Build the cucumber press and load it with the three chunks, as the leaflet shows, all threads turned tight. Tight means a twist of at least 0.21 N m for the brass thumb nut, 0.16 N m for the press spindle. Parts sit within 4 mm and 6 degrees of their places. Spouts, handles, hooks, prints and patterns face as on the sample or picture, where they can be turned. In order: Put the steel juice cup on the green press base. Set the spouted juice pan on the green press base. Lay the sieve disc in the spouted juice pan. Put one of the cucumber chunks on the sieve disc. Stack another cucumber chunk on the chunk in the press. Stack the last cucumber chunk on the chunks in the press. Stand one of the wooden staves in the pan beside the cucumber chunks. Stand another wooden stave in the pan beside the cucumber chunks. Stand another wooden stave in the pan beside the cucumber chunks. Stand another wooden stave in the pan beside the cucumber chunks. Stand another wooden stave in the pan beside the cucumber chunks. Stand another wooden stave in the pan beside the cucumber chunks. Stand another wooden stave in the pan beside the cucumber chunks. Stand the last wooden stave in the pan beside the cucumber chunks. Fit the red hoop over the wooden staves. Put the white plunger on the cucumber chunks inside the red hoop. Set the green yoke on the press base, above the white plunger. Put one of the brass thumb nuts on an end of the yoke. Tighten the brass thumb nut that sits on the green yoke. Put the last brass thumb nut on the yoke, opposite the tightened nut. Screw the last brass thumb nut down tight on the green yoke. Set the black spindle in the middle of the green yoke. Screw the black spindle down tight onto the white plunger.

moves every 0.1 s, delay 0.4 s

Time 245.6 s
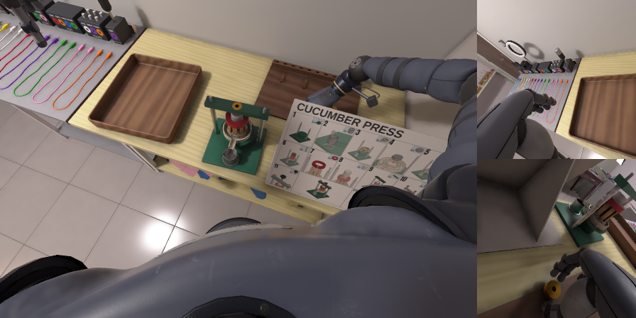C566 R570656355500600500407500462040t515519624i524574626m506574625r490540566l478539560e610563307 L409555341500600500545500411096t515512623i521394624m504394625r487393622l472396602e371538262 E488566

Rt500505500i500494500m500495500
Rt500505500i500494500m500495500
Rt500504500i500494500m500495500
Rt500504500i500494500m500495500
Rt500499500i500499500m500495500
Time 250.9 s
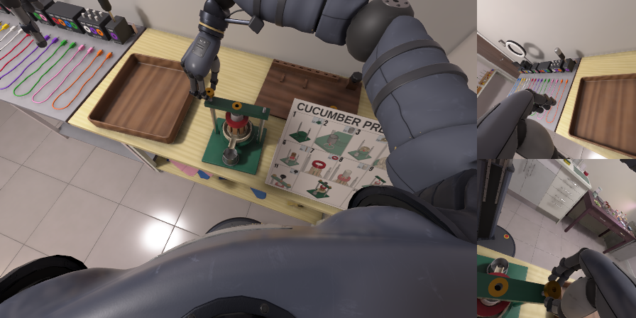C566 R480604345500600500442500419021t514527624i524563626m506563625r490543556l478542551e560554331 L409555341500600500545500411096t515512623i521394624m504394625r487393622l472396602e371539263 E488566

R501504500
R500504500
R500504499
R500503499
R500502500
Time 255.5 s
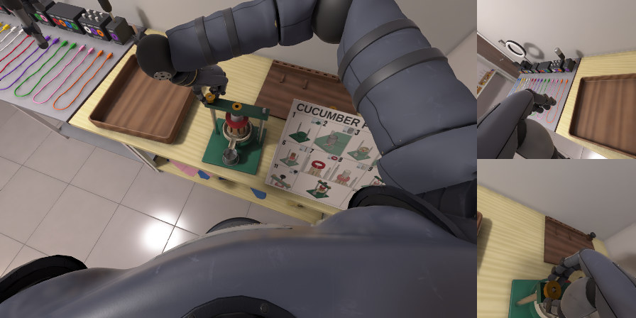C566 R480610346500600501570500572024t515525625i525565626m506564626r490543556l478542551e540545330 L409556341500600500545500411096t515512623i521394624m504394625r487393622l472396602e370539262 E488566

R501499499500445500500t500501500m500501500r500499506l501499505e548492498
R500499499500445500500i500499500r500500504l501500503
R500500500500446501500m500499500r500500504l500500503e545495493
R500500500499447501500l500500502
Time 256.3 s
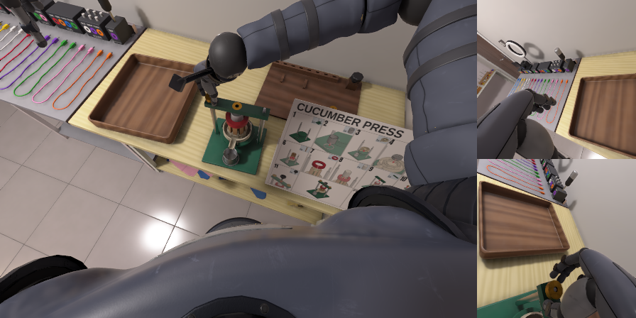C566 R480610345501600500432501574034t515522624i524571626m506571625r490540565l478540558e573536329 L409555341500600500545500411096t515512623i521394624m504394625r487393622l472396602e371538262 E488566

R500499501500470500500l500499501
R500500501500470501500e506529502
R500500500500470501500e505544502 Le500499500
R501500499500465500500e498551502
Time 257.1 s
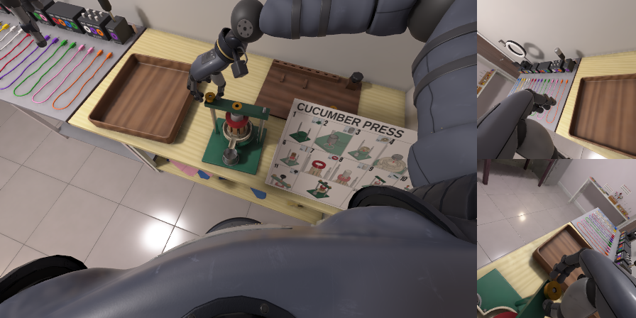C566 R480609345500600500401500487034t515522624i524571626m506571625r490540566l478539560e578548328 L409555341500600500545500411096t515512623i521394624m504394625r487393622l472396602e370538262 E488566

R500500500500444499500t500504500i500496500m500497500e445499504
R500499500501453499500t500507499i499496499m500497499r500500499l500500499
R500499500501474499500t501514496i499495498m500496498r500500497l500500497
Rt501521494i499491497m499492497l501500497
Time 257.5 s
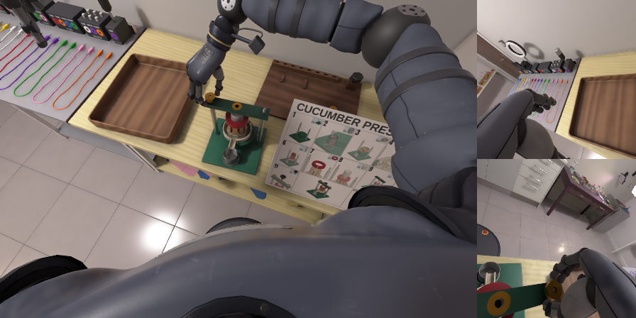C566 R480609345500600500427500432033t515522624i524571626m506571625r490540566l479539560e568556330 L409555341500600500545500411096t515512623i521394624m504394625r487393622l472396602e371538262 E488566

R500500499501500500500r500500497
R500499498501502500500t501520494i499492498m500493498r500500497l501501497
R500499498501502499500
R499499499501510499500r500500497l500500498
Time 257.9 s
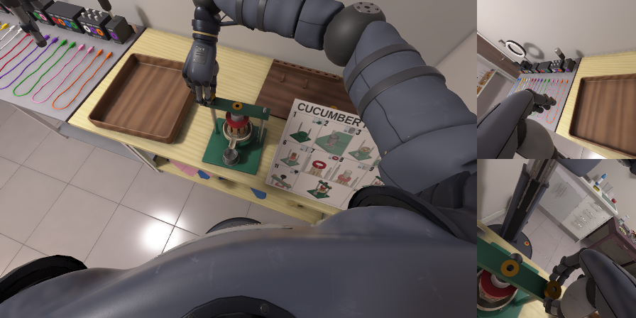C566 R481609345500600499472499404022t516528624i523564624m506565624r490540563l479539557e550556330 L409555341500600500545500411096t515512623i521394624m504394625r487393622l472396602e371538262 E488566

R499500499501530499500r500500497l500500498e530499500
R499500499501548500500l500500498
R499499499501555500500
R499499499500554500500r500501498l500501499e548492493
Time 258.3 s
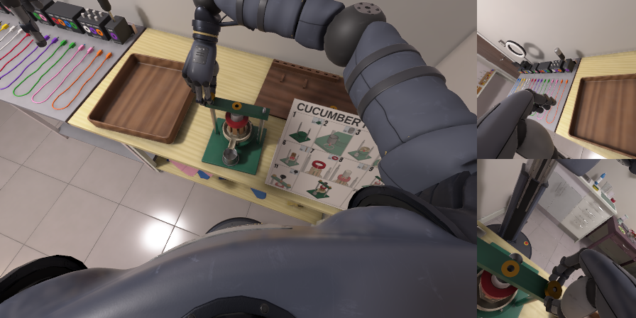C566 R481609345500600500466500406021t516528624i523563624m506564624r490540560l479540554e552556330 L409555341500600500545500411096t515512623i521394624m504394625r487393622l472396602e371538262 E488566

R499500500500550501500e538481494
R499500500501546501500
R499499500501540500500t502517495i499495499m499495498r499501499l500501499
R499500500500536500500t502519494i499494498m499493497e508477498
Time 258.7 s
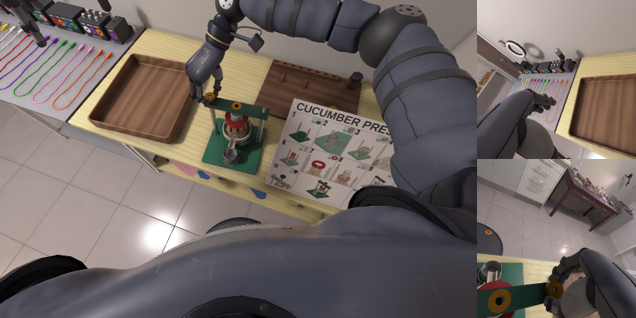C566 R480609345501600500417501445021t515528624i523563624m507564624r490540558l479540552e566556330 L409555341500600500545500411096t515512623i521394624m504394625r487393622l472396602e370538262 E488566

R499500501500533500500i499493498r500502499e502472499
R499500500500533500500
R499500500500535500500t502516495i499495498m500494498
R499500501500536500500t503517495i499494498
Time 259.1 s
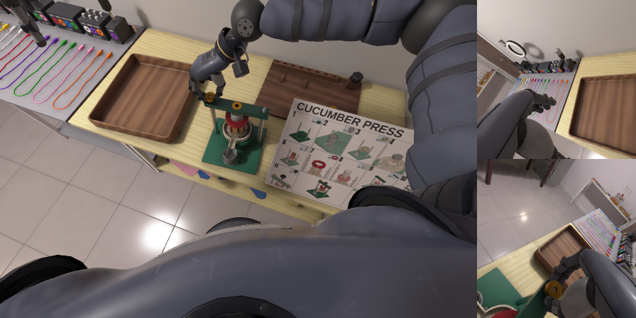C566 R480609345501600501400501505021t515528624i523563625m506565624r490541556l478541551e579548328 L409555341500600500545500411096t515512623i521394624m504394625r487393622l472396602e370538263 E488566

R500500501500539500500t503519494i499493498m500493497
R500500501500545500500t503521494i499492498m500491497e477506506
R500500501500551500500r499500500
R500499502500554500500t502520494i499491498
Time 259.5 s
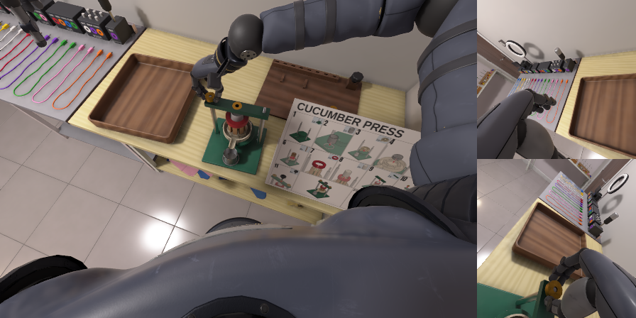C566 R480609345501600500418500557021t515528624i523563624m506565624r490543556l478542551e578541328 L409555341500600500545500411096t515512623i521394624m504394625r487393622l472396602e371538263 E488566

R500500502500556499500e451507507
R500500502500556499500
R501500501500556499500e450509500 Le499497498
R501500500500556499500e451496497 Le500500499
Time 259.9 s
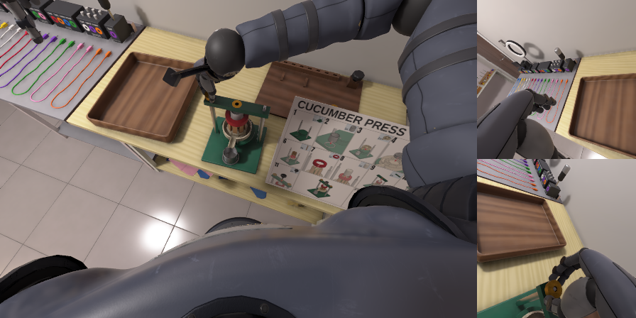C566 R480607345500600500464500593021t516529624i524564625m506565624r490543556l478542551e571541330 L409553341500600500545500411096t515512623i521394624m504394625r487393622l472396602e371538263 E488566

R501500500500550499500e458482495
R501500500500529499500t503519495i498493498m500493498 Le500503501
Rt503521493m500492497
Rt503517495i499494498m500493497
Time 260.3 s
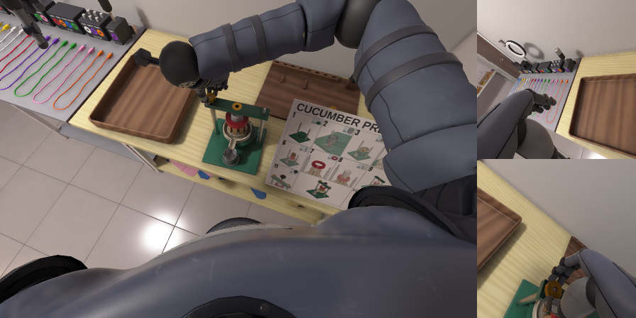C566 R480609346499600500551500586021t516528624i524563625m506564624r490543556l478542551e546546331 L409555341500600500545500411096t515512623i521394624m504394625r487393622l472396602e371538262 E488566

Rt503514496i499495498m500494498
Rt501509498i499496499m500496499
Rt500503500i500499500m500499500
R501500500500499500500t499499500i500501500m500501500
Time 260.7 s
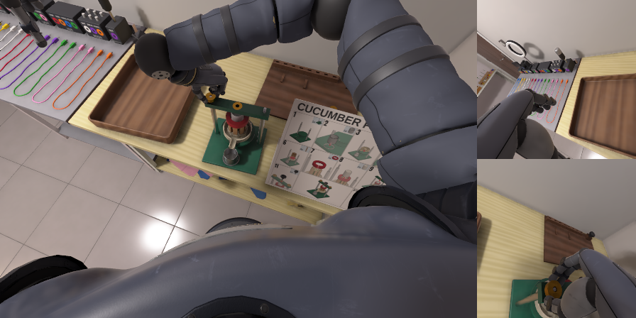C566 R480609346500600501571499570021t516528624i523563625m506565624r490543556l478542551e540543330 L409555341500600501545500411096t515512623i521394624m504394625r487393622l472396602e371538263 E488566

R501500500500498500500t500498500i500502500m500503500
R500500500500491500500t500497499i500504500m500504500
R500500500500472500500t500497499i500505500m500504500r500500501l500500501e518488502
R500500500500454500500t499497499r500500503l500500503
R501500500499446500500t499499500i500503500m500502500r500499503l500499503e542485502
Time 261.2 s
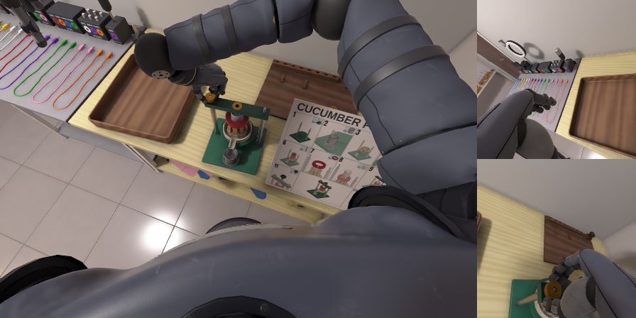C566 R480609346500600500571499571024t516526625i523565625m507566625r490543556l478542551e540542330 L409555341500600500545500411096t515512623i521394624m504394625r487393622l472396602e371538263 E488566

R501500499499445500500r500498506l501498505
R500499499500445501500r500499504l501499503e547490497
R499500499500445501500r500500504
R499499500500446500500r500500502l500500502
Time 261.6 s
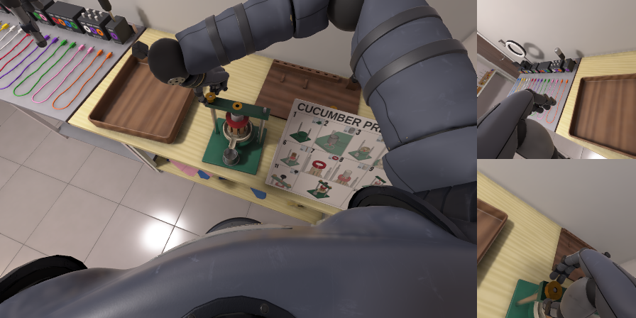C566 R480609346501600500531500595032t516522624i523570625m507570625r490543558l478541553e552537331 L409555341500600500545500411096t515512623i521394624m504394625r487393622l472396602e371538263 E488566

R500500500500449500500r500500502e533489492
R501500500499458501500r500500502e518483493
R500499500499467501500l501500501
R499499500499471501500r500499501
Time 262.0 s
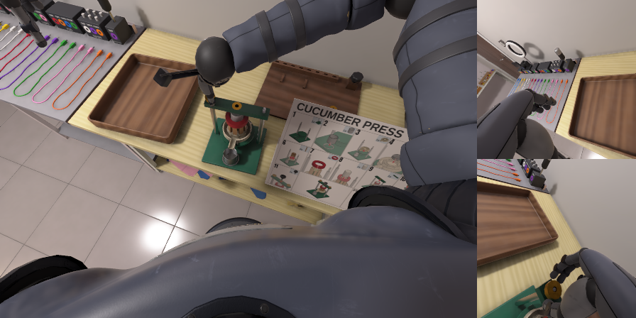C566 R480609345501600500453500588033t515523624i523571625m507571625r490541563l478540557e570534329 L409555341500600500545500411096t515512623i521394624m504394625r487393622l472396602e371538262 E488566

R499500500500471500500r500499501
R500499501501472500500l500499501e505512501
R500499501500472501500e508530503
R501501500499472500500e509542503
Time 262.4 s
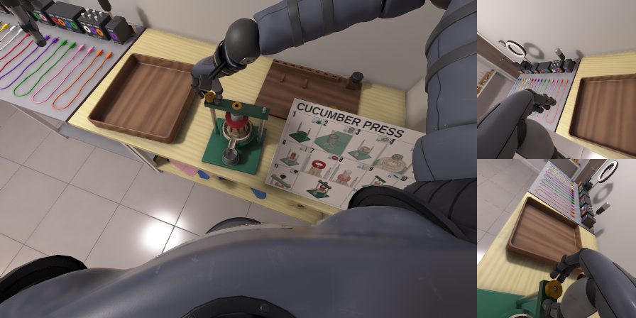C566 R480609345501600500412501547033t515523624i523571625m507571625r490541565l479540559e575529327 L409555341500600500545500411096t515512623i521394624m504394625r487393622l472396602e371538263 E488566

R501501500500469500500e503548503
R500500499500462500500e493553502
R500500499500454500500
R500500500500449500500
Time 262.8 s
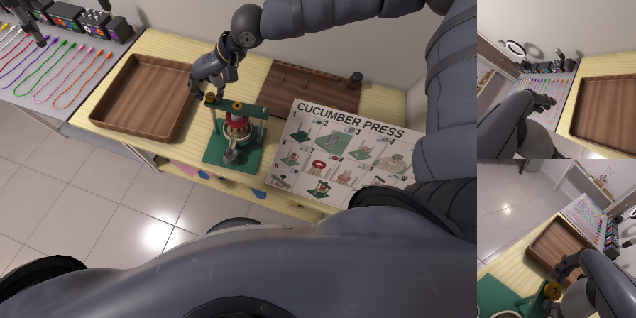C566 R480609345501600500401501514033t515523624i523571625m507571625r490540566l479539560e577534328 L409555341500600500545500411096t515512623i521394624m504394625r487393622l472396602e371538263 E488566

R500500500500446500500t500503500i500497500m500497500
R500500499500445500500t500511500i500489500m500490500
R500500499500448500500t500505500i500498500m500499500r500500499
R500499500501467500500t500511497i499498499m499498499r500500497l501501498e466494501
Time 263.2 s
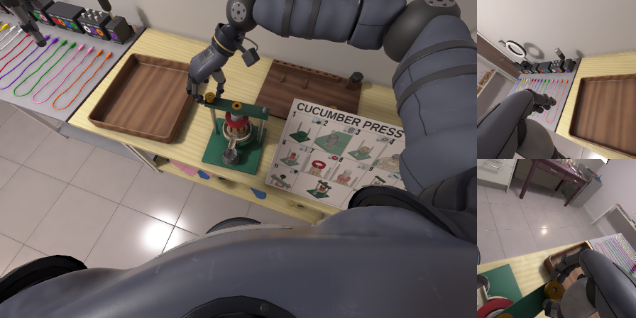C566 R480609345501600500412500452033t515523624i523571625m507571625r490540566l478539560e569555329 L409555341500600500545500411096t515512623i521394624m504394625r487393622l472396602e371538262 E488566

R500499500501488499500t501518494i499496498m499496497
R500499499501499499500t501519494i499494498m500494498r500500497l501500497
R500499498501502499500t501520494i499491498m500492498r500500497l501500497
Ri499491498r500500497
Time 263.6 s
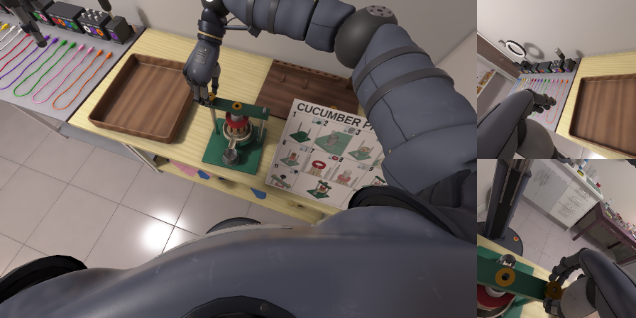C566 R480609345499600499462499408024t516526625i524565625m507565625r490540566l478539560e553557330 L409555341500600500545500411096t515512623i521394624m504394625r487393622l472396602e371538262 E488566

R500499498501505499500r500500497l500500498
R500499499501523500500r500501497l500500498
R499499499501544500500l500500498
R500499499501554500500r500501497l500501498e553498496
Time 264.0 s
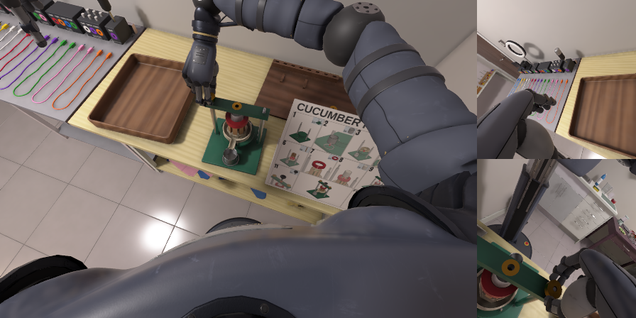C566 R480610345500600499471499404022t516528624i523565625m506565624r490540562l479539556e550556330 L409555341500600500545500411096t515512623i521394624m504394625r487393622l472396602e371538262 E488566

R500499499501555500500
R499499499501551500500e542487493
R498499499500547500500t504520494r500501499l500501499e530475495
R499499500500543500500
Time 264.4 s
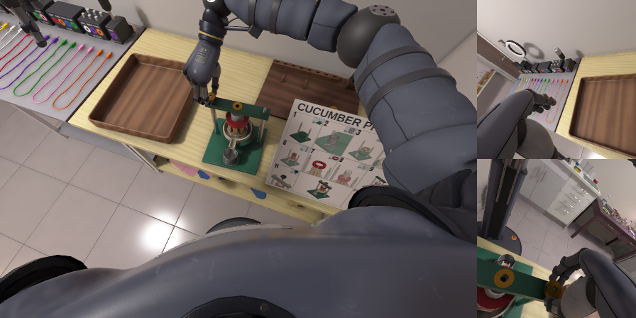C566 R480610345500600500442500419021t515528624i523565625m506564624r490541559l479540554e560557330 L409555341500600500545500411096t515512623i521394624m504394625r487393622l472396602e371538262 E488566

R499499500501539501500
R499500499501536500500r499501499l500501499e508487498
R499500499500536500500t503515496i499494498m500496498e502499500
R499500500500537500500t504517495i499493498m500495498r500501499
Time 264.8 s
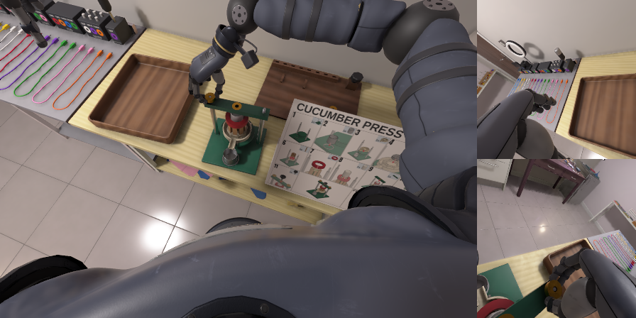C566 R480610345501600499401501488021t514528624i523565625m506564624r490542557l478541552e578549328 L409555341500600500545500411096t515512623i521394624m504394625r487393622l472396602e370539262 E488566

R499499500501538500500t505519494i499492497m500494497r500501500
R499499500501542500500t505520494m500493498
R499500501501549499500t505521493i499490497m500491497
R499499501501554499500e460506509
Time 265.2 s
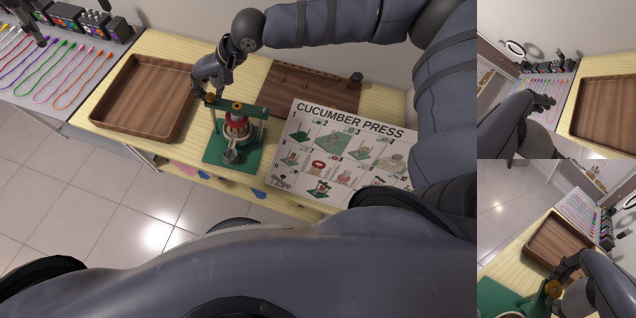C566 R480610345500600499409501540022t514528624i523565625m506565624r490542556l478542551e580546327 L409555341500600500545500411096t515512623i521394624m504394625r487393622l472396602e371538262 E488566

R499499501501555499500
R499499501501556499500e451506506
R500499501500556499500
R500500501500556499500e448495500
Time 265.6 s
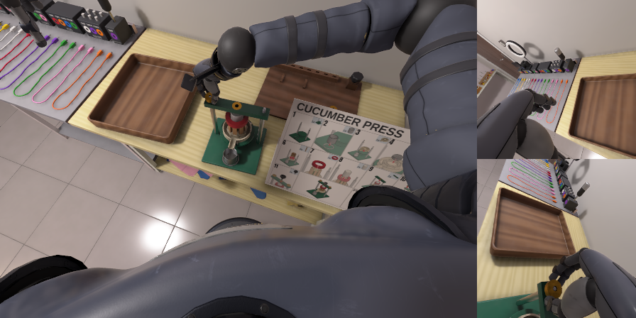C566 R480610345500600499443500582021t515528624i524565625m506564624r490543556l478542551e574549329 L409555341500600500545500411096t515512623i521394624m504394625r487393622l472396602e370538263 E488566

R500500501500556499500e449476498
R500499501501544498500e460474496 Le500500500
R500499501501522498500
R500499501500506499500
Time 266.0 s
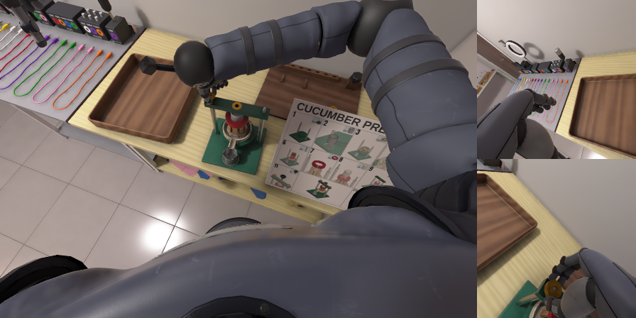C566 R480610346499600499520501598021t515528624i524565625m506564624r490543556l478542551e555552331 L409555341500600500545500411096t515512623i521394624m504394625r487393622l472396602e371538263 E488566

R501499501
hold
Rt502511498i499495499m500496499
R500499501500499499500t499500500i500499500m500501500e500493500
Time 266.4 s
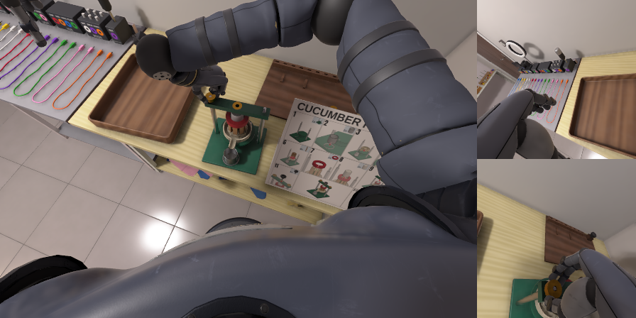C566 R481610346500600501571500570021t515529624i524565625m506564624r490543556l478542551e541545330 L409555341500600501545500411096t515512623i521394624m504394625r487393622l472396602e371538263 E488566

R500499501500498500500t500499500i500501500m500502500e499489500 Le500501500
R500500501500497500500t500498500i500503500m500503500e498487499
R500500500500486500500t500497500i500504500m500504500e506488500
R500499500500466500500m500503500
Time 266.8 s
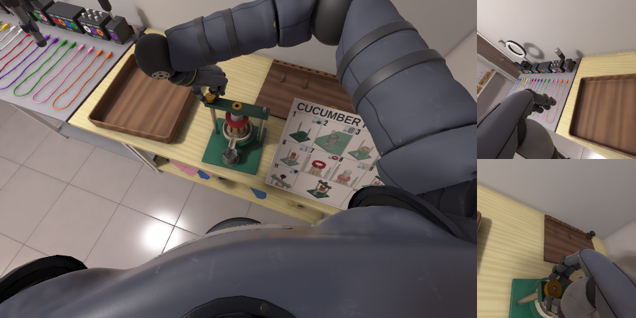C566 R480610346500600500571500570022t516528624i524565625m506564625r490543556l478542551e540544330 L409555341500600500545500411096t515512623i521394624m504394625r487393622l472396602e371538262 E488566

R501500500499452500500i500501500
R501500500500447500500i500501500m500501500r500499502l500499501
R501499500500446500500m500501500r500498506l501498505
R500500499500446500500r500499504l500499503
